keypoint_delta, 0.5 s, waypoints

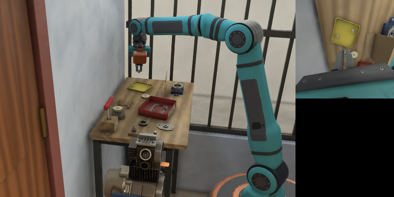R -31 585 1622, 0 100 1, 100 0 5, 9. Base. Camera 712, 1 42 91, 100 -3 0

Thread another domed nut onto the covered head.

R504483334512499490490499506
